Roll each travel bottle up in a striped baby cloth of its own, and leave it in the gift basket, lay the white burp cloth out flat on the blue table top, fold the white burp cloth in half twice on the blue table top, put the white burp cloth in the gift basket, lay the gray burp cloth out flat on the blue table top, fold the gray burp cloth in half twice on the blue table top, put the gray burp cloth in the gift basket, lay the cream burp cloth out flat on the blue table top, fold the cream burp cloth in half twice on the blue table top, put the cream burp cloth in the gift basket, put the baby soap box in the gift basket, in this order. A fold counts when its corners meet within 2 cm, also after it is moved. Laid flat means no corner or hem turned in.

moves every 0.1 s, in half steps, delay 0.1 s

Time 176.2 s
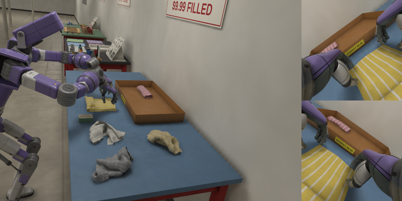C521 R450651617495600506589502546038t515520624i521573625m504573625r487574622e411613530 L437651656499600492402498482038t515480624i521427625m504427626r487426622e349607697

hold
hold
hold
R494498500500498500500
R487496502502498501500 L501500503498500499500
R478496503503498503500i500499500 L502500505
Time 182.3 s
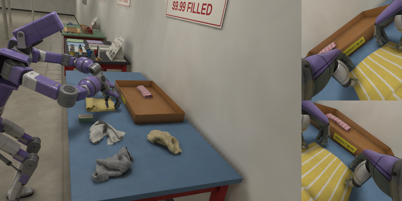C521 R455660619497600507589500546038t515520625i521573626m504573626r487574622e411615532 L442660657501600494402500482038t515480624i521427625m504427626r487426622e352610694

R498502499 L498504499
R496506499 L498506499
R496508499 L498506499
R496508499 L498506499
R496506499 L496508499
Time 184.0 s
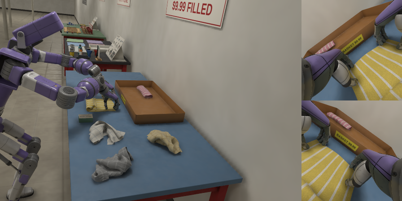C521 R454663619497600507589499546038t515520625i521573626m504574625r487574622e410617531 L441663657502600494402501482038t515480624i521427625m504427625r487426622e351612694

L498510499
R500508500
hold
Lm500499501
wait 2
Rt500506500i500494500m500496501r500495500 Lt500495500i500505500m500504501r500506500
hold
Rt500506500i500494500m500495501r500495500 Li500505500m500504500r500506500
Rt500506500i500494500m500495500r500495500 Lt500496500i500505500m500505500r500506500
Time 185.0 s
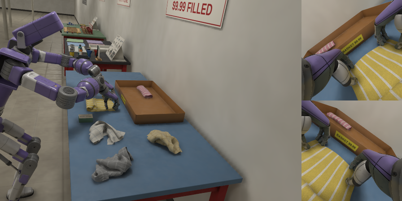C521 R454663619497600507589499546029t515525625i521567626m504569625r487569622e410617531 L441663657502600494402501482030t515476624i521432625m504430625r487432622e351612694

Rt500506500i500494500m500495500r500495500 Lt500496500i500505500r500506500
Rt500506499i500494499m500495500r500495500 L500508500t500495500i500505500m500504501r500506500
Rt500506499i500493499m500496500r500495500 Lt500495500i500505500m500504501r500506500
Rt500506500m500496501r500495500 Lt500495500i500505500m500504501r500506500
Ri500496500m500496501r500494500 L499510502t500495500i500505500m500504500r500506500
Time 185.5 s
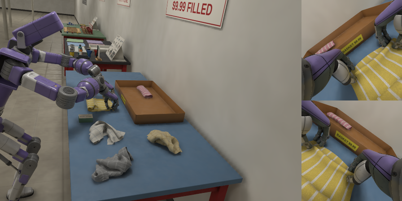C521 R454663619497600507589500546013t516532625i521558625m504562625r487561622e410617532 L441663656502600494402500482018t515471625i521439626m504438625r487441622e351612694

Rt499505500i500496501m500496501r500494500 Lt500494500i500506500m500505500r500506499
Rt499507499m500495500r500494500 Lt500494500i500506500r500506499
Rt500507499i500494500m500495500r500494500 Lt500493500i500506500m500504501r500506500
Rt500506500i500493499m500496501r500494500 Lt500493499i500507499m500504500r500505500
Rt500505500i500493498m500496500r500494500 L499510502t500492499i500507499m500505500r500504500
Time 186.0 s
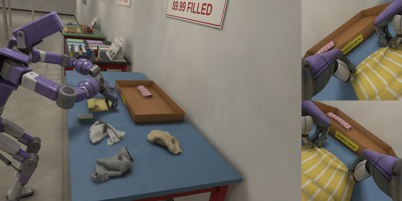C521 R454663619497600507589499546000t515538625i521551626m504554625r487551622e410617532 L441663656502600493402500483001t515463625i521449626m504445625r487451622e351612694

Rt500507499m500495500 Lt500493499m500505500
Rt500503499i500498499m500495500 Lt500498500i500504499
Rt500503499m500495500 Lm500505500
Rt501511497i499494498m500499499 Lt500499499m500505500
R501508498t502524491i498487495m500496497 Lt500495499m500501500
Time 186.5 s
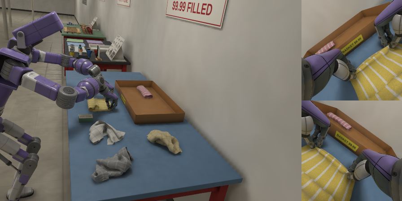C521 R454663619497600507589500546000t515537626i522551626m504550625r487548622e410617532 L441663656502600493402500483000t515464625i522450626m504451625r487453622e351612694

Rt504536483i497480491m500493495 Lt502482494i498510496m500502498
Rt505538480i497478489m501491495 Lt503470487i497517492m500505496
Lt505462481i497523489m501509495
hold
Lm501507496
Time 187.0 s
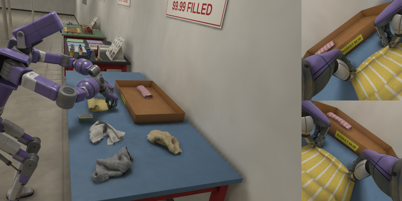C521 R453663619497600507589500546000t515540625i522551626m506550625r487548622e410617532 L441663656501600493402500482000t515461625i521449626m505451624r487453622e351612694

hold
R503508499 Lm500508495
hold
Li497524488
L501510503
hold
hold
Lt504463481
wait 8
R501502498 L499504502
R501496498 L497498501497500501500
R498486499 L496486501
R494474498501498503500 L492476499498502499500
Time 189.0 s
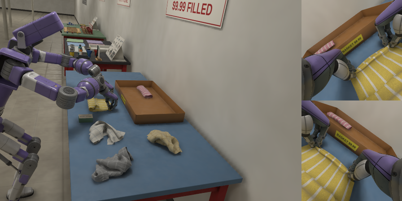C521 R453662618496600506589500546000t515540625i522551626m506550625r487548622e410617531 L441662657501600492402499482000t515461625i522449626m505451624r487453622e351612695

R489466496503498503500 L490468498498502499500
R487464495503498503500 L487462495496502501500
R483466494504498501500 L483462494496502501500
R481466493504496501500 L479466494496504499500
R476468491504496501500 L475470493496504499500
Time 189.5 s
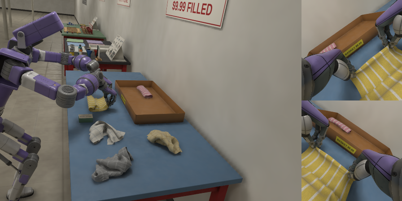C521 R449653617494599509588500548000t515540625i522551626m506550625r487548622e411614528 L437653655501599489401500485000t515461625i522449626m505451624r487453622e348609698

R472472490504496501500 L473472492496504499500
R470478489504496499500 L470476489497504497500
R468482488504496499500 L465480490497504497500
R467484486504496499500 L464484489495502496500e475492516
R465484485504498499500e493492472 L464486487495502496500e475490516
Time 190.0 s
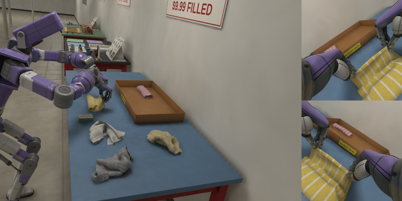C521 R441647614494599513586498551000t515540625i522551626m506550625r487548622e409613522 L429647652504599486401502488000t515460625i522449626m505451624r487453622e342607702

R462488486504498499500e492494469 L462488486497504497500
R462492486504496499500e491496473 L462490488497504497500
R462496486506494500500 L462496488497504497500
R462498486507496498500 L462500488498506495500
R462506486505496498500 L462506488496506494500
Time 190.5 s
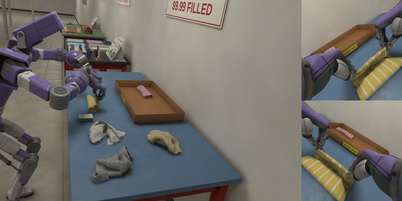C521 R431645611495598518584494554000t515540625i522551626m506550625r487548622e406612514 L419645649507598483401506491000t515459624i522449626m505450624r487453622e335606706

R462512486505494498500 L462512488496504494500
R464518487505494498500 L464518489498504495500
R466520488508496496500 L466520488498506495500
R468522488508494496500 L467522490498506495500
R471526487506494496500 L469526491498506493500
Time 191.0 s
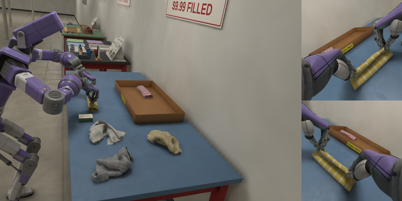C521 R422649608497597524581488557000t515540625i522551626m506550625r487548622e402616507 L410649646512597480401511495000t514459624i522449626m505450624r487453622e326609708

R474530490504494495500 L471532492498504493500
R477532492503494497500 L477534492498504495500
R481532493503494497500 L482532496499504496500
R488528493501496496500 L487528495
R491524495 L491522497501502496500
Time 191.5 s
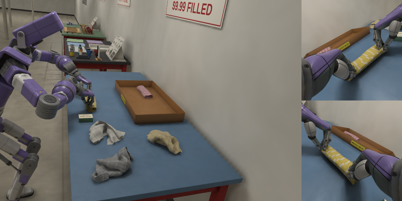C521 R417657606500596526578484561000t514540625i522551626m506550625r487548622e397620502 L404657644516596479401516499000t514459624i522449626m505450624r487453622e320614709

R495518496501498498500 L494516498
L497508501
R500504500
hold
hold
Rt505536481 L500500500t505466482
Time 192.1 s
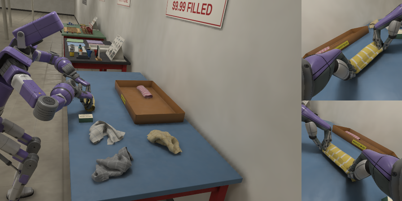C521 R416659605500596527577483561000t514540625i522551626m506550625r487548622e396621501 L403659644517596479401517499000t514459624i522449626m505450624r487453622e319615709

R502502501497500501500t504529487i498484493m499494497r500501500 L500500500501500503500t504473488i497518492m499507497r500498500
R500502500495500502500t502509496i499500499m499503500r500508500 L498500499502500505500t502492496i498503498m499497500r500492500
R500502500493500502500t501501499i501502499r500506500e512490509 L498500499504500506500t501499500i499499499m499497501r500494500
R498502499490500503500t502493500i503508500m500508501r501508500 L494500498505500508500t502507500i500492499m500491500r500491500
R492504497487500506500t502490500i501511499m499511501r500509500 L491502495509500512500t502512500i500489499m500489500r500491500e522490497
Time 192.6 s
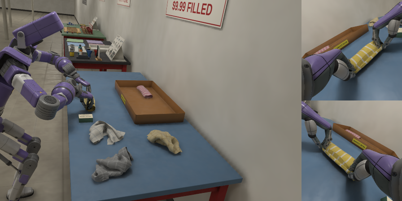C521 R416659605499598522578487562001t514539624i521554625m504555625r487555622e398619503 L402659644513598482401513500000t515460624i521445625m504445625r487445621e321614709

R486508497485502507500t501490499i501511499m499508500 L486506491510498514500i500490499
R481510495483502506500t500496500i500508499m500503500 L483510489509498516500t500504500i500496500m500497500
R475510493483500506500i500505500 L477510487507500515500i500501500m500501500
R476506491485500505500t500502501i499499501 L478506490506500513500i500502501
R473504492489500507500i500496501 L477504487506500513500
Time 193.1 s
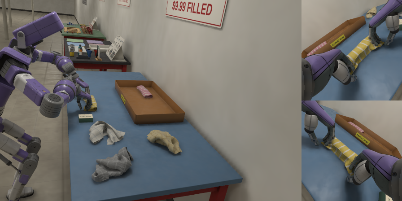C521 R410661603493599508578500562018t515531624i521566625m504562625r487562622e401619508 L397661641500599489400500499016t515469624i521438625m504438625r487438621e327614707

R476500491491500507500t500503500i500502501m500499500r500499500 L476502489504500512500i500500501r500499500
R477498492490500509500t500499500i500499500m500501500r500501500 L478498490502502513500m500499500
R483492494490500509500t500497500i500501500m500503500r500503500 L479492492500502513500t500501500i500499499r500498500
R489484496493500508500t500496500 L485484499500500511500i500499499
R496478499496502505500r500503500 L492478505501500509500t500502500i500498499m500498500r500498500
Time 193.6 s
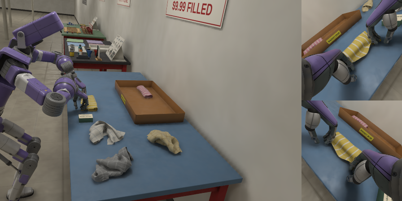C521 R405659601486599500578511561020t515529625i521565625m504565625r487565622e403618510 L391659640489599491401489500017t515469624i521437625m504437625r487436621e329612707

R498474499497504503500t500497500i500502500m500502500r500503500 L497474509i500498500
R500474500497504503500 L496474511499500504500t500502500i500498500m500498500r500498500
R501474503499504504500t500496500i500503500m500504500r500503500 L496474511
R501476503499504502500t500498500m500502500 L496474511t500503500i500497500m500497500r500498500
R505476504500506500500t500495500i500505500m500505500r500505500 L498474512
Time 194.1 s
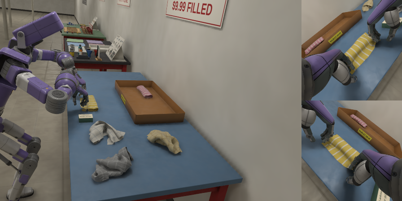C521 R405653601483599499580514558027t515526625i521568625m504568625r487568622e405615513 L390653642486599491401486500022t515472624i521435625m504434625r487434621e328608708

R507478509500506500500t500498500i500502500m500502500r500502500 L500474513500498500500t500503500i500497500m500497500r500497500
R510478512499506497500t500494500i500505500m500506500r500505500 L502474513
R512480515499506497500t500498500i500501500m500501500r500501500 L503478514502498501500t500502500i500498500m500498500r500497500e496480505
R513484517499506497500t500494500i500506500m500506500r500506500 L503480514
R516486521501506498500t500499500i500502500m500501500r500502500 L506480513500498500500t500502500i500498500m500498500r500498500
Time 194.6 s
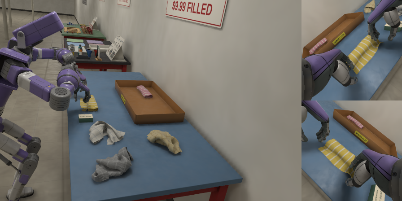C521 R407648604485599499583513554038t515520625i521573625m504573625r487574622e408613518 L390647645486599491401486498029t515475624i521431625m504431625r487430622e326604709

R517488519501508498500t500494500i500506500m500506500r500506500 L507484511
R517488519499508497500t500498500i500501500m500501500r500501500 L509486512500498500500t500502500i500498500m500498500r500498500
R516488521499506496500t500494500i500505500m500505500r500505500 L509486512
R516490521499506496500t500498500i500501500m500501500r500501500e510490525 L509486512500498500500t500502500i500498500m500498500
R517492519501506496500t500496500i500505500m500505500r500505500e508490520 L507488509
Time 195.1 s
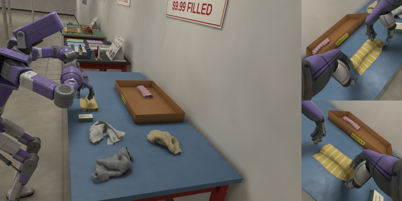C521 R412645609487599500587511548050t515514625i521579625m504579625r487580622e410612525 L392643649486599491401486497034t515478624i521428625m504428625r487428622e326602710

R513496516501504496500t500499500i500502500m500502500r500502500 L506492506
R510496512t501497500i500503500m500503500r500503500 L504494506
R507498509501502498500 L503496503
L503498503
hold
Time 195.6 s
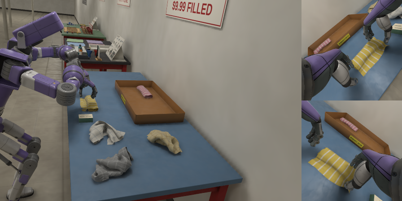C521 R414644612489599501588509546056t515511625i521582625m504583625r487583622e411611528 L394641650486599491401486497036t515478624i521428625m504427625r487428622e326601710

L500500500500498500500
hold
hold
R502502507501502498500t500499500i500501500m500501500r500501500 L499498504
R503502514t500497500i500503500m500502500r500503500 L497494509501500498500t500501500r500499500
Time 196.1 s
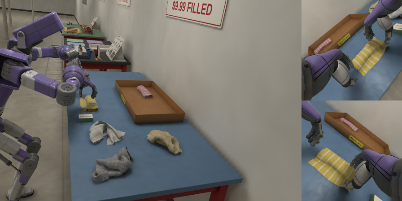C521 R415644613490599501589508546057t515511625i521583625m504583625r487583622e411611528 L393641650486599491401486496036t515478624i521428625m504427625r487428622e326601710

R507504522499504496500m500503500 L496492518501498498500
R509506529500506494500 L494488521501496496500i500499500m500499500
R510512536501508492500t500496500i499504500m500505500r501504500 L493486530501494496500
R511514540503508492500m500503500 L492484533501494496500t500501500r500499500
R511516540503508492500t500493500i500506500m500506500r500506500 L490480539501494496500
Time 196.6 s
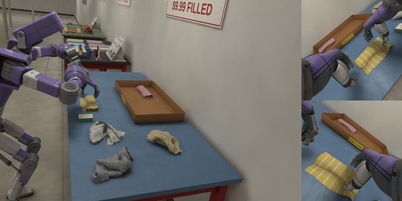C521 R417646621495600502591503541067t515506625i521588626m504588625r488588622e412613537 L392638657490599491401489492038t515479624i521427625m504427625r487426622e319600712

R509520535502506494500t500497500i500503500m500503500r500503500 L489478541502494494500i500499500m500499500
R506522525501504496500t500494500i500505500m500505500r500505499 L489478543502492494500
R505522517t500497500i500503500 L489480541502494494500
R503524510501502498500r500502500 L490480539502494494500
R500526506e499506504 L489480541502492494500
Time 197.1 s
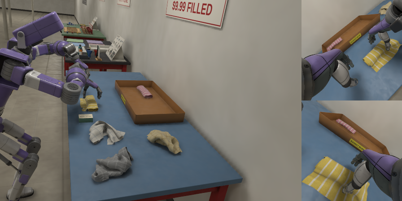C521 R419652627498600503593500537079t515500625i521594626m504594625r488595621e412616542 L389632667495600493401494486039t515480624i521426625m504426625r487426622e308597713

R501528504t500504500i500498500m500498500 L489480541502492494500
R501530503t500500499i500499500m500499500r500499500 L489478541499494496500
R501530503t500504500i500497500m500498500 L491482535499494496500
R499528502t500499500i500501500m500501500 L493484531501494496500
R499522502i500501500m500501500 L496488524501496496500
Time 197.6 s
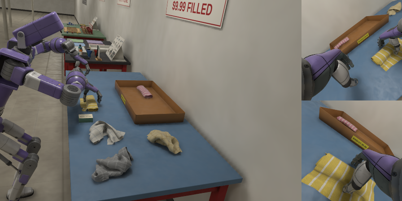C521 R419660628499600503593500537076t515502625i521592626m504593625r488594622e411619543 L387627678501600493402499480039t515480624i521426625m504426625r487426622e299595713

R500514500 L496490518
R500506500
hold
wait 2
Rt500501500r500498500
Rt500507501i500497501m500498500
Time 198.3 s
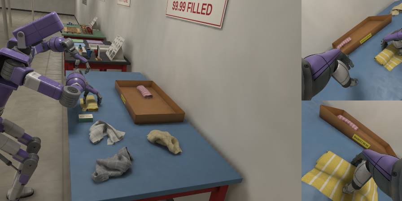C521 R419661628499600503593500537077t515501625i521593626m504593625r488593622e410620542 L387626679501600493402500479039t515480624i521426625m504426625r487426622e297595713

Rt500501500i500499500m500499500
Rt500506500i500496500m500498500
Rt500512500i500494500m500496500 L500500500500498500500
Rt500498500i500501500m500499500
Rt500498500i500501500m500499500r500495500
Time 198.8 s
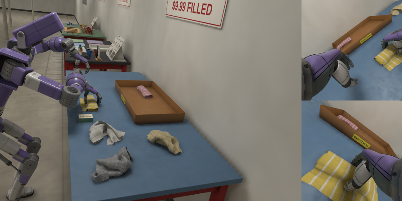C521 R419661628499600503593500537063t515510625i521588626m504590625r488592622e410620542 L387626679501600493402500478039t515480624i521426625m504426625r487426622e297595713

Rt500495499i500500499m500498500r500497500
Rt500501499m500495500r500496500
Rt500502500i500497500m500495500r500496500
Rt500501500m500499500r500494500
Rt500506500i500495500m500499500r500497500
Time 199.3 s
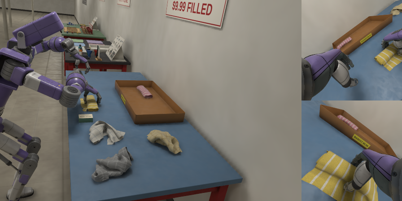C521 R419661628499600503593500537063t515508625i521586626m504586625r488585622e410620542 L387626679501600493402500478039t515480624i521426625m504426625r487426622e297595713

Rt500501500i500498500m500498500
Rt500503500i500498500r500497500
Rt500510499i500495500m500495499r500495500
Rt501517498i500491499m500494499
Rt501518498i500490499m500493499r500495500
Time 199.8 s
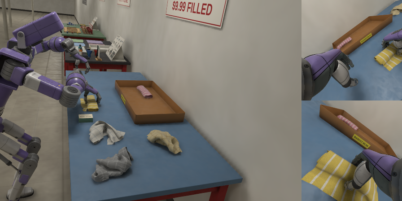C521 R419661628499600503593500537051t515515624i521581625m504581625r488580622e410620542 L387626679501600493402500478039t515480624i521426625m504426625r487426622e297595713

Rt501516498i500489499m500493500r500495500
Rm500493499r500495500
Rt501517497i500489499
Ri500489499r500496500
Rt500518497m500494499
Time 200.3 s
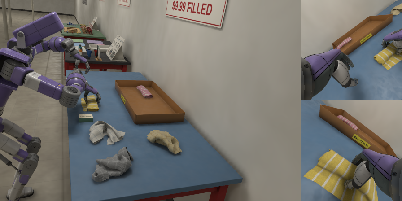C521 R419661628499600503593500537050t516515624i521580625m504579625r488577622e410620542 L387626679501600493402500478039t515480624i521426625m504426625r487426622e297595713

Ri500489499
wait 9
R500492500
R500482500
R502470501501500498500
R502462501501500496500r500496499
R504450499502500494500
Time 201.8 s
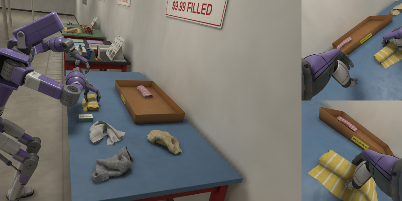C521 R419655628500600504593498537050t516515624i521580625m504578625r488576622e411618543 L387626679501600493402500478039t515480624i521426625m504426625r487426622e297595713

R507446498502500494500e508472501
R513442500502502494500i500489499r500497499e510466502
R515446499503502492500e508468501
R522446499503502492500
R526450499503500492500
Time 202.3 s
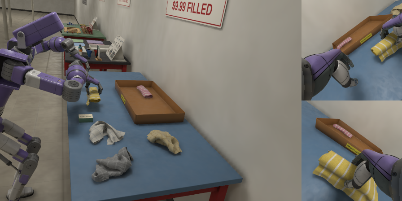C521 R423642628506600506593492536049t516515624i521580625m504578625r487576622e413611543 L387626679501600493402500478039t515480624i521426625m504426625r487426622e297595713

R534456500503500491500
R539458499504502489500
R540464500503502491500t500519497
R542466501503502491500
R547470500503502491500
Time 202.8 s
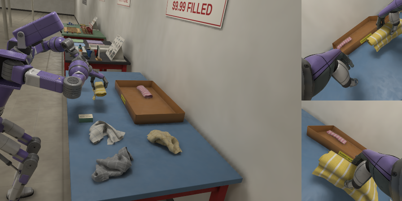C521 R433632628514599509592483535049t516515624i521580625m504578625r487576622e414606542 L387626679501600493402500478039t515480624i521426625m504426625r487426622e297595713

R548474498504502489500m501494499e502484490
R545478499503500491500e502486490
R539482499503500492500e501490492
R530488500502500494500m500494499
R522490499502502494500
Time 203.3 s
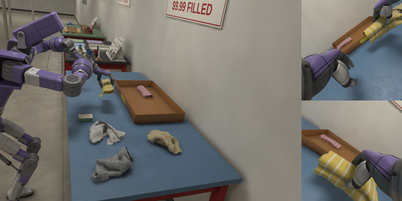C521 R445626628522597511591476533049t516515624i521580625m504578625r487576622e414603540 L387626679501600493402500478039t515480624i521426625m504426625r487426622e297595713

hold
R503498499501500498500
R500500500
hold
hold
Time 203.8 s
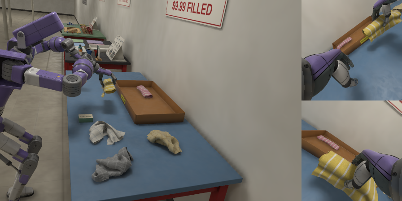C521 R446626628523597512591474533049t516515624i521580625m504578625r487576621e414603540 L387626679501600493402500478039t515480624i521426625m504426625r487426622e297595713

hold
B502500500
B511500500
B524500500
B539500500
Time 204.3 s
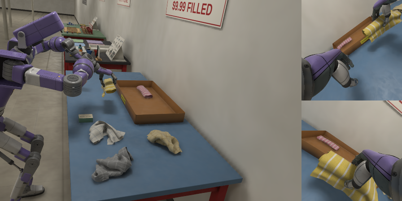C521 R451625630523596512591474533049t516515624i521580625m504578625r487576621e419603541 L392626681502600493402500478039t515480624i521426625m504426625r487426622e301595715

B550500500
B558500500
B563500500
B562500500
B561500500
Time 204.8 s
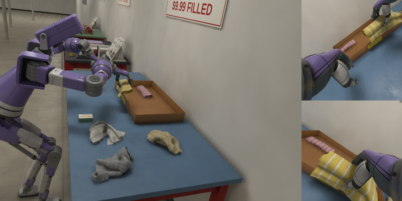C521 R478626640523597512591474533049t516515624i521580625m504578625r487576621e446603551 L419626691501600493402500478039t515480624i521426625m504426625r487426622e329595725

B555500500
B545500500
B533500500
B520500500
hold
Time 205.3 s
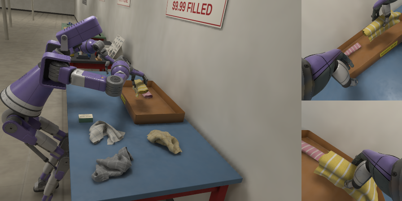C521 R499626647523597512591475533049t516515624i521580625m504578625r487576621e467603559 L440626699501600493402499478039t515480624i521426625m504426625r487426622e350595732

hold
hold
hold
hold
hold
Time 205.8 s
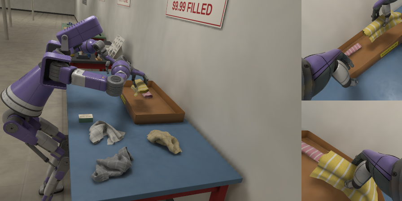C521 R498626647523597512591474533049t516515624i521580625m504578625r487576621e467603559 L439626699501600493402500478039t515480624i521426625m504426625r487426622e350595732

hold
hold
hold
hold
hold
